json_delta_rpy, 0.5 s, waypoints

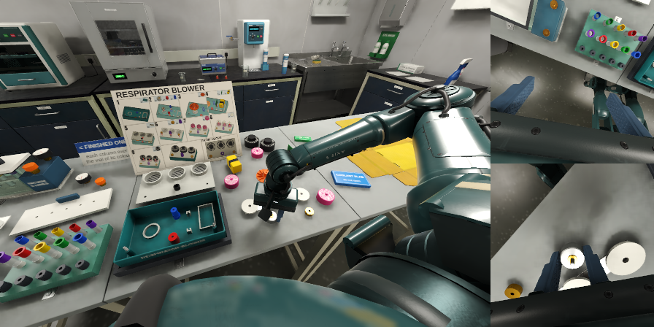R 316 -228 20, 0 0 -100, 63 78 0, 34. L 373 424 265, 0 0 -100, 0 -100 0, 110. Base. Head -26 41. Camera 105 -37 475, 68 -33 -66, -43 -90 0

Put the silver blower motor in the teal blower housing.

{"right": {"position": {"x": 1.3, "y": 4.8, "z": 34.9}, "rotation": {"roll": 0.0, "pitch": 0.0, "yaw": 0.5}, "grip": 0.23}, "base": {"forward": 0.0, "left": -0.3, "turn_left": 0.0}, "head": {"pan": 0.1, "tilt": 0.0}}
